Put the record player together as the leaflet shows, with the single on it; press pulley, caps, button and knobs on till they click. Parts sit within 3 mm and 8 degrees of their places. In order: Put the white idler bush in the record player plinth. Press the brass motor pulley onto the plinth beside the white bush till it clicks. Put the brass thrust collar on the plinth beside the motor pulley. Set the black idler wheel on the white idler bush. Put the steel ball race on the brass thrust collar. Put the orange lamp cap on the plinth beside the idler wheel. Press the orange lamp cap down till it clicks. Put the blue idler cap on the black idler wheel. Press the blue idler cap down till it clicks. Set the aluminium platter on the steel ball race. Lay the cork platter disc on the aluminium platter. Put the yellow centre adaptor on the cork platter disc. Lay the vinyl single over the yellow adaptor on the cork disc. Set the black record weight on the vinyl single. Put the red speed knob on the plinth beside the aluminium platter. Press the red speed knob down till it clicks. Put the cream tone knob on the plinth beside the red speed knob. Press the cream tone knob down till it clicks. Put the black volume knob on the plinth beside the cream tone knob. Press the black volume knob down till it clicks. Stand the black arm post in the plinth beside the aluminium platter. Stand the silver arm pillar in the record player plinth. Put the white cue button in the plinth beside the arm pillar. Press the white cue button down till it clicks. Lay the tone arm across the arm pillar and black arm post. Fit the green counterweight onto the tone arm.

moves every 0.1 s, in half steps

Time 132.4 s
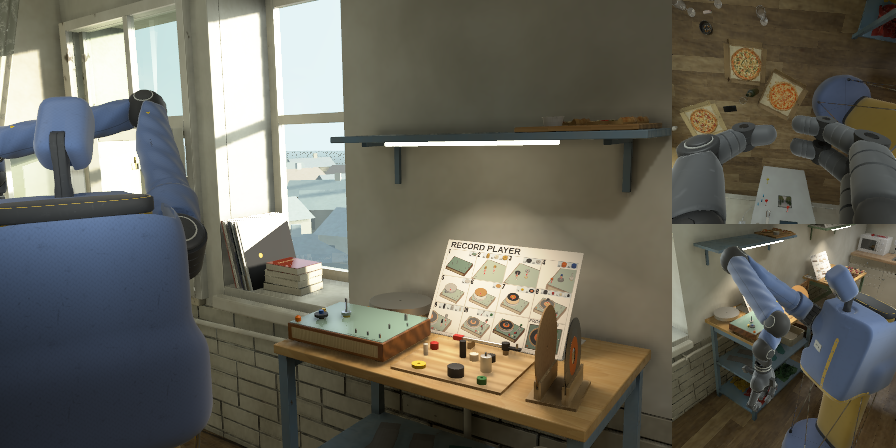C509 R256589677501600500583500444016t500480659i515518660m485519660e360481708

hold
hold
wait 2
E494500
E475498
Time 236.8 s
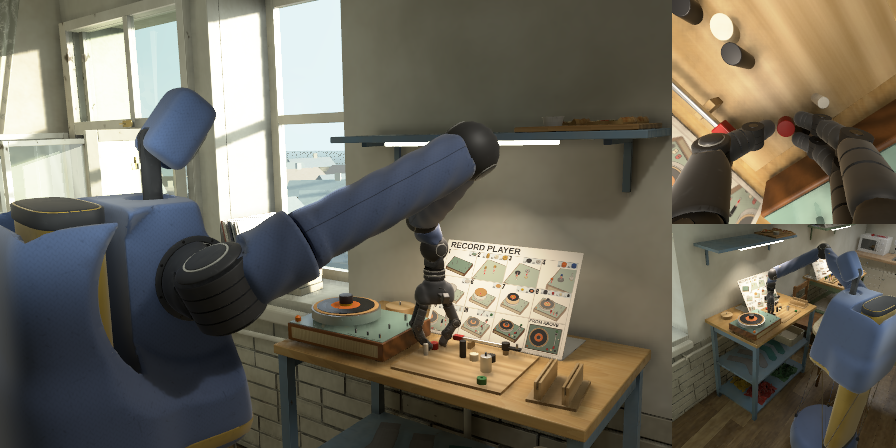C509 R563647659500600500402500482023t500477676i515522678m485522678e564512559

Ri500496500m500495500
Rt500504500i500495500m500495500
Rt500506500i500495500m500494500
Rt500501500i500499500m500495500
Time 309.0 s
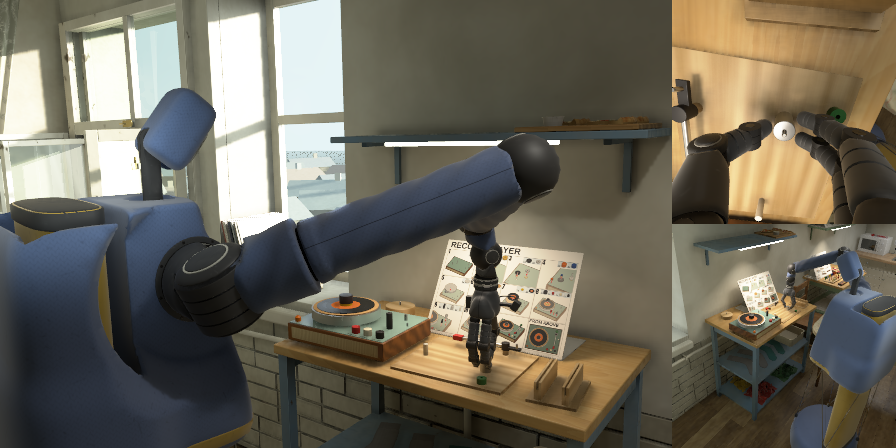C509 R589644616500600500448500415030t500473676i515526678m485526678e578518514

Rt500504500m500495500
Ri500495500
Rt500504501i500494500m500495500
Rt500499500i500495500m500495500
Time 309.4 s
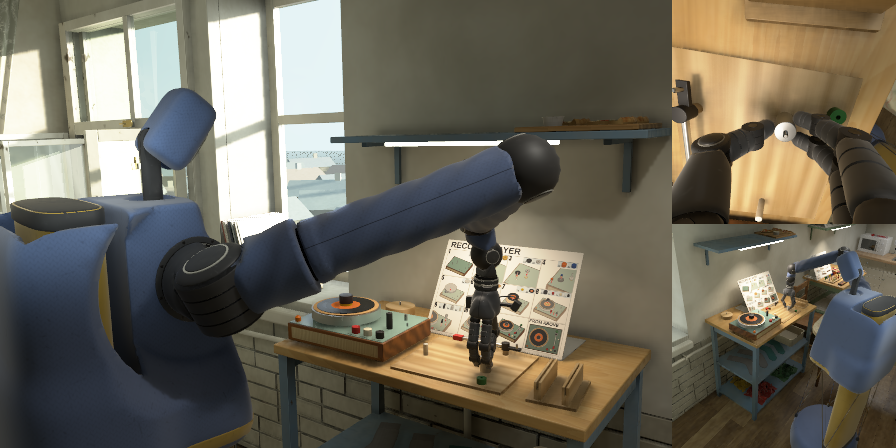C509 R589644616500600500448500415022t500477676i515520678m485521678e578518514

Ri500494500m500495500
Ri500500499m500495500
Rm500495500
Rm500498500
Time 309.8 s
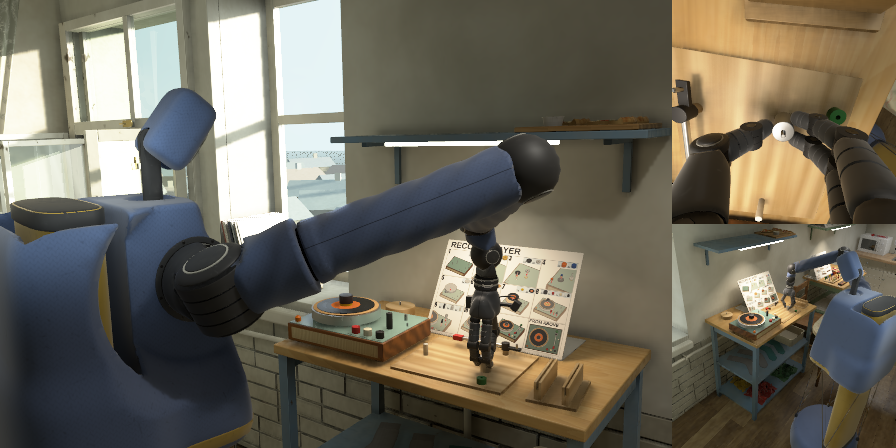C509 R589644616500600500448500415021t500474677i515518678m485516678e578518514

Rt500505499i500494499m500497499
Rt500510497i500491498m500495497
Rt500511496i500490497m500493496
R497492500i500492498m500493497
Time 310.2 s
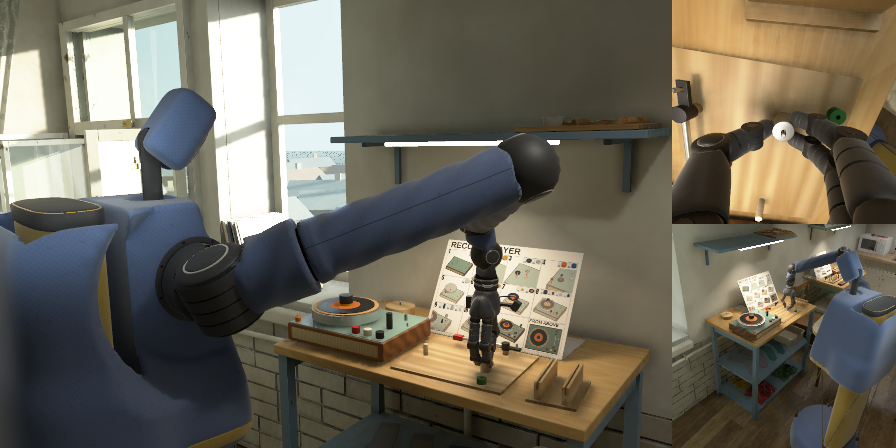C509 R589644616500600500448500415017t500476676i515516678m485515678e578518514

R497472500
R496446502t500509497
R490416510i500491497
R480402522t500510497m500492497
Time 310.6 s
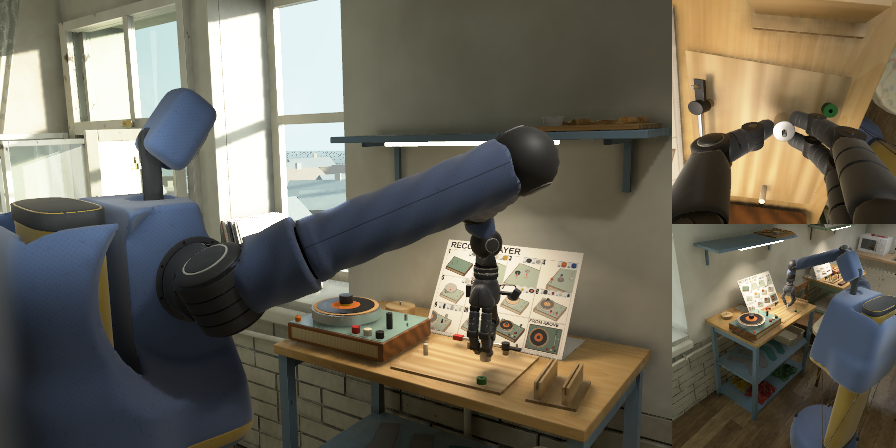C509 R588634617500600500448500415017t500477676i515516678m485515677e576514513

R461410551t500511496i500489496e477454541
R446434577498500499500t500513496i500488496m500490497e477462569
R433464595498500499500i500488495e481480590
R428486601e482494596
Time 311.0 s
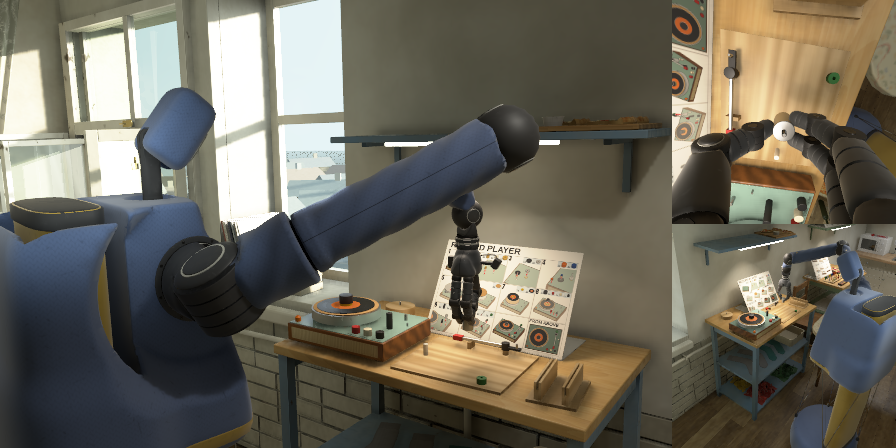C509 R578620631501600500448500415016t500477676i515516678m485515678e571505525

R427498600e482504599
R427496600e478506598
R427496600e474506600
R425496602e470508601
